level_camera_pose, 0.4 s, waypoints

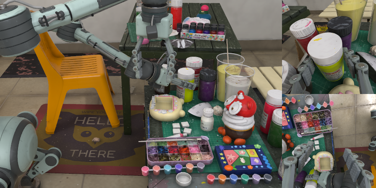R 30 389 789, 0 100 0, -95 0 32, 73. L 154 556 1055, 74 48 48, 54 0 -84, 61. Camera 631, -1 50 87, 100 1 0
R507597447500600500405500532073 L538639514574548548554500416061

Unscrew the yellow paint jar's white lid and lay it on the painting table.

L538636514574548548554500416051
